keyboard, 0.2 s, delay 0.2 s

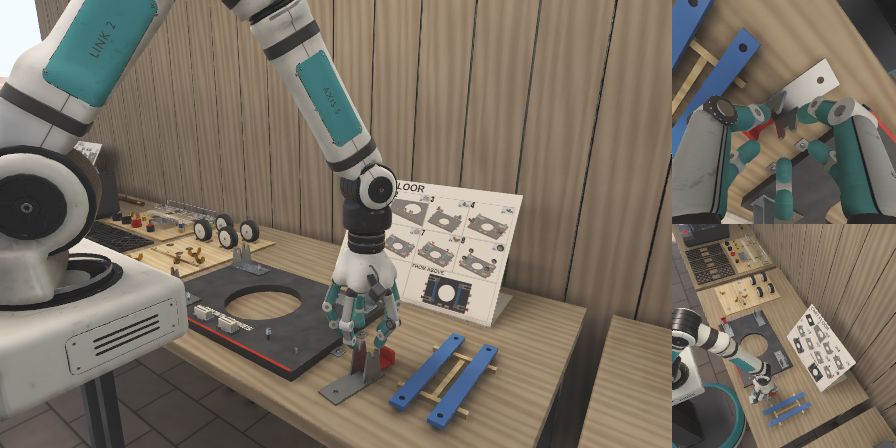R 50 375 640, 0 100 0, -67 0 74, 53, tips 0 -35 147, 33 -11 146, 20 28 146, -20 28 146, -33 -11 147. Base. Camera 464, 0 28 96, 100 -1 0

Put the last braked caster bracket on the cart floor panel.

> d1 f22 w1 q1
